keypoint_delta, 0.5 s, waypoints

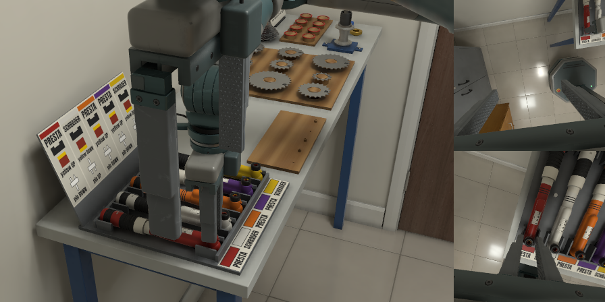R -21 633 772, 0 100 0, 23 0 97, 25. L -20 290 426, 0 100 0, 38 0 92, 128. Base. Camera 1542, 0 53 85, 100 -1 0

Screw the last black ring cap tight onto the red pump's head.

R500500500503500511499500488 L500500500500500500500500500 B500500500
